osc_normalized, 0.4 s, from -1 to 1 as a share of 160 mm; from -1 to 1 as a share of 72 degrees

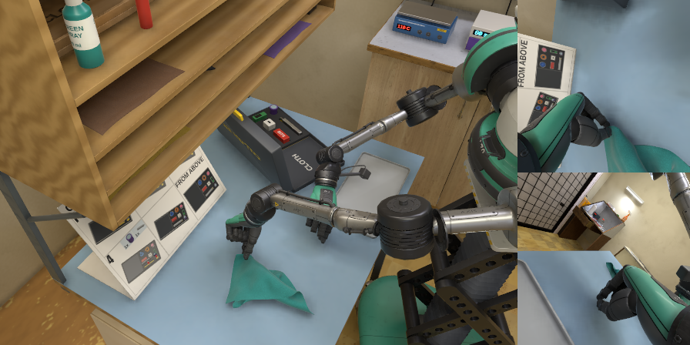R 426 19 843, 13 36 -92, -1 93 36, 0, tips 14 39 123, 19 50 125, 6 44 69, -10 41 61, -22 40 55. L 627 80 841, 9 47 -88, -50 78 37, 0, tips 14 -37 125, 17 -52 126, 6 -45 63, -10 -43 56, -22 -42 51. Base. Camera 536 775 1846, 6 -70 -71, -100 -8 0

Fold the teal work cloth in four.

[0.019, 0.024, 0.035, -0.015, 0.013, -0.042, 1.00, 0.000, 0.000, 0.000, 0.000, 0.000, 0.000, 0.000, 0.000, 0.000, 0.000, 0.000, 0.000, 0.000, 0.000, 0.000, -0.021, 0.069, 0.044, -0.034, -0.009, 0.000, 1.00, 0.000, 0.000, 0.000, 0.000, 0.000, 0.000, 0.000, 0.000, 0.000, 0.000, 0.000, 0.000, 0.000, 0.000, 0.000, 0.000, 0.000, 0.000]
